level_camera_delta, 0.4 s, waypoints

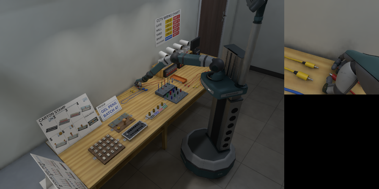R -134 1243 1805, -33 92 -21, -54 -1 84, 13, tips 17 27 106, 17 67 108, 6 44 74. Base. Camera 1243, -4 59 81, 100 6 0

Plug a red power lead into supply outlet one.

R500501499499500499501t500499501i500500500m500500501 B500500500
